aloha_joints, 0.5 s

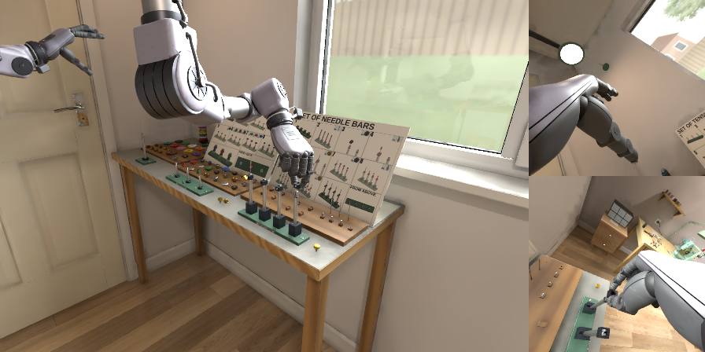R joints -17 11 100 -19 -106 126, 223 -437 160, -1 -2 -100, -60 -80 2, 2, tips 15 34 125, 21 58 126, 5 44 66, -12 42 59, -27 39 54. L joints -58 15 135 1 28 -1, 288 257 449, 92 -14 -37, -34 20 -92, 96, tips 15 12 123, 26 -105 124, 5 -106 125, -16 -106 122, -40 -102 103. Torso joints 771. Base. Camera -446 -621 434, 87 35 -35, 38 -92 1
[-1.006, 0.254, 2.357, 0.009, 0.496, -0.010, 1.00, 0.015, 0.012, 0.123, 0.026, -0.105, 0.124, 0.005, -0.106, 0.125, -0.016, -0.106, 0.122, -0.040, -0.102, 0.103, -0.305, 0.200, 1.743, -0.336, -1.849, 2.205, 0.03, 0.015, 0.034, 0.125, 0.021, 0.058, 0.126, 0.005, 0.044, 0.066, -0.012, 0.042, 0.059, -0.027, 0.039, 0.054, 0.771, 0.000, 0.000, 0.000]

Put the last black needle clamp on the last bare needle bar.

[-1.006, 0.255, 2.357, 0.009, 0.496, -0.010, 1.00, 0.015, 0.012, 0.123, 0.026, -0.105, 0.124, 0.005, -0.106, 0.125, -0.016, -0.106, 0.122, -0.040, -0.102, 0.103, -0.306, 0.191, 1.721, -0.348, -1.842, 2.226, 0.00, 0.016, 0.041, 0.122, 0.021, 0.051, 0.123, 0.005, 0.044, 0.068, -0.011, 0.040, 0.061, -0.027, 0.038, 0.055, 0.771, 0.000, 0.000, 0.000]
